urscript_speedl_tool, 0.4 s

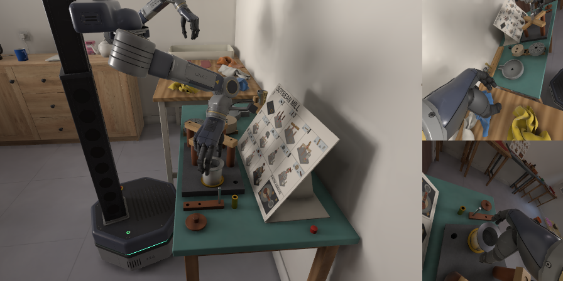R 1 462 647, -2 100 0, -45 -1 -89, 87, tips 15 -4 124, 23 98 125, 7 97 125, -10 40 66, -22 39 59. L -115 200 1424, 0 100 0, -78 0 62, 40, tips 15 -19 124, 24 -74 125, 7 -74 125, -10 -40 66, -21 -39 60. Base. Camera 1301, 0 51 86, 100 1 0

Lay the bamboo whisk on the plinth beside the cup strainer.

speedl(in_tool([-0.001, 0.000, -0.033, 0.00, 0.00, 0.00]), a=5) # right
rq_move(25) # right
set_thumb([0.000, 0.000, 0.000]) # right
set_index([0.000, 0.000, 0.000]) # right
set_middle([0.000, 0.000, 0.000]) # right
set_ring([0.000, 0.000, 0.000]) # right
set_little([0.000, 0.000, 0.000]) # right
speedl(in_tool([0.000, 0.000, 0.000, 0.00, 0.00, 0.00]), a=5) # left
rq_move(149) # left
set_thumb([0.000, 0.000, 0.000]) # left
set_index([0.000, 0.000, 0.000]) # left
set_middle([0.000, 0.000, 0.000]) # left
set_ring([0.000, 0.000, 0.000]) # left
set_little([0.000, 0.000, 0.000]) # left
set_base([0.000, 0.000, 0.000])
